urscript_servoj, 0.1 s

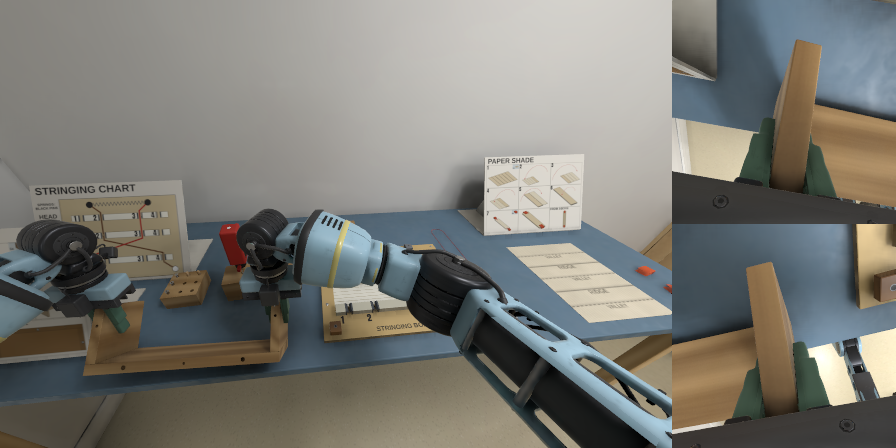R joints 93 -5 -76 69 -101 101 74, 457 86 100, -14 0 -99, -3 -100 0, 18. L joints 71 57 -44 91 -106 111 22, 470 427 99, -14 0 -99, -3 -100 0, 18. Torso joints 469. Base. Camera 160 -9 546, 82 -8 -57, -10 -99 0
servoj([1.6312, -0.0844, -1.3311, 1.2114, -1.7696, 1.7577, 1.2960]) # right
rq_move(214) # right
servoj([1.2371, 0.9951, -0.7637, 1.5808, -1.8570, 1.9289, 0.3877]) # left
rq_move(214) # left
set_torso([0.469])
set_base([0.000, 0.000, 0.0000])

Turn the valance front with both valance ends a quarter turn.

servoj([1.6125, -0.1076, -1.3028, 1.0827, -1.6961, 1.7905, 1.2062]) # right
rq_move(252) # right
servoj([1.3273, 0.9377, -0.8823, 1.4550, -1.8172, 1.9964, 0.3702]) # left
rq_move(255) # left
set_base([0.000, 0.000, 0.0002])
